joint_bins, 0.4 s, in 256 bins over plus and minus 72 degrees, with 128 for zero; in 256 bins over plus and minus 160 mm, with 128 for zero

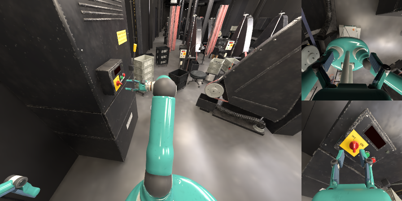R joints 88 15 92 91 88 8, 310 -666 1197, 100 0 0, 0 -70 71, 43. L joints -57 22 67 -11 107 55, 301 -37 1296, 0 0 -100, 0 -100 0, 96. Torso joints 567. Camera 72 -85 1555, 11 -77 -63, -99 -14 0

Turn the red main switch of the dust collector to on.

119 132 121 131 120 131 115 128 128 128 128 128 128 255 128
